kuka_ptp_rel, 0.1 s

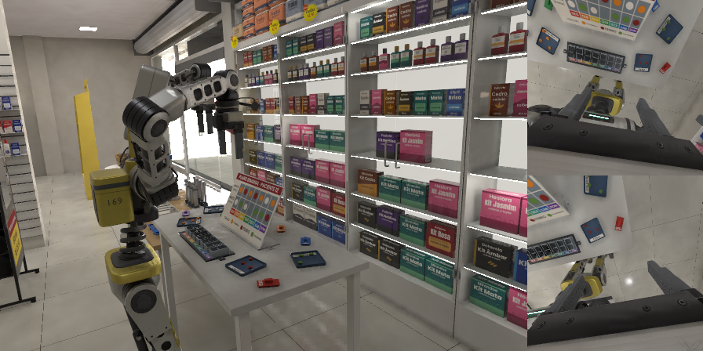R joints 19 137 16 108 -33 105 -155, 248 -319 441, 0 0 -100, 0 -100 0, 110. L joints 158 5 -106 75 -24 103 -112, 281 -23 493, 0 0 -100, 1 -100 0, 80. Torso joints 473. Base. Camera -178 -1306 589, 47 86 -20, 87 -48 -5

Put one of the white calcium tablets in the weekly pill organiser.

L: PTP_REL {A1 -0.43, A2 3.56, A3 -1.70, A4 4.71, A5 -1.46, A6 -2.14, A7 0.02}
L: GRIP(52.6)
